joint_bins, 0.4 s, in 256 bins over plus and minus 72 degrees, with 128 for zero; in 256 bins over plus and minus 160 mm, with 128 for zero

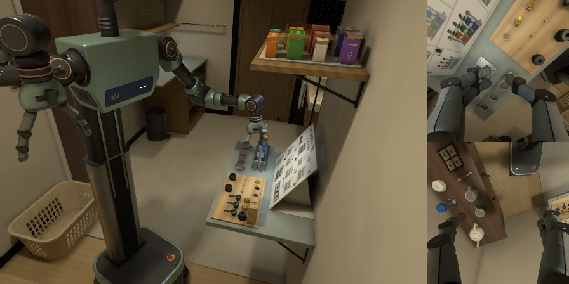R joints 27 100 126 -67 106 127, 331 -395 551, 0 0 -100, 0 100 0, 126, tips 0 -75 146, 12 74 147, -12 74 147. L joints 6 37 95 35 -94 57, 466 445 173, 10 5 -99, -57 -81 -10, 22, tips 0 20 145, 12 -19 147, -12 -18 146. Torso joints 897. Base. Camera 940 -649 882, -48 72 -51, 82 57 3

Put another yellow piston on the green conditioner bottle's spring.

128 128 128 128 128 128 255 128 128 128 128 128 128 128 128 128 141 99 109 100 130 114 43 128 128 128 128 128 128 128 128 128 128 128 128 128
